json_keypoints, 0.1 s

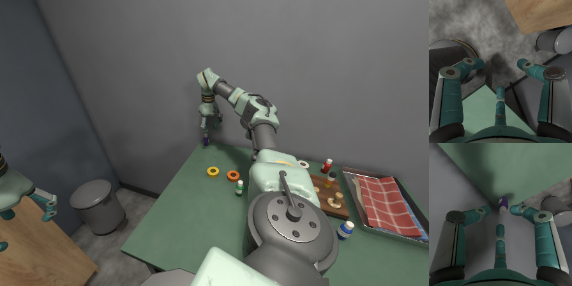R 454 -700 125, 7 -12 -99, 83 55 -1, 40, tips 0 -27 146, 24 14 146, -24 14 146. L 533 -41 183, 16 13 -98, 98 6 17, 67, tips 0 41 146, 36 -21 147, -36 -21 146. Base. Head -60 34. Camera 70 -80 534, 41 -71 -57, -87 -50 0
{"right": {"points": [445.2, -685.2, 243.9, 429.0, -716.5, 125.4, 478.7, -683.6, 124.9], "thumb": [0.0, -27.4, 146.1], "index": [24.2, 13.9, 146.2], "middle": [-24.4, 13.7, 146.4]}, "left": {"points": [514.0, -57.4, 300.5, 575.4, -38.8, 190.2, 490.1, -44.0, 175.9], "thumb": [0.0, 41.2, 146.3], "index": [35.7, -20.7, 146.9], "middle": [-36.0, -20.6, 146.3]}, "base": [0.0, 0.0, 0.000], "head": [-1.052, 0.601]}

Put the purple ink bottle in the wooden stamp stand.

{"right": {"points": [466.0, -694.7, 233.6, 453.5, -728.9, 115.4, 500.2, -691.7, 114.8], "thumb": [0.0, -26.8, 146.1], "index": [23.9, 14.0, 146.1], "middle": [-23.7, 13.8, 146.3]}, "left": {"points": [514.0, -57.3, 300.5, 575.5, -38.8, 190.2, 489.8, -44.0, 175.9], "thumb": [0.0, 41.9, 146.3], "index": [35.8, -20.9, 146.8], "middle": [-36.1, -20.8, 146.3]}, "base": [0.1, 0.1, 0.000]}
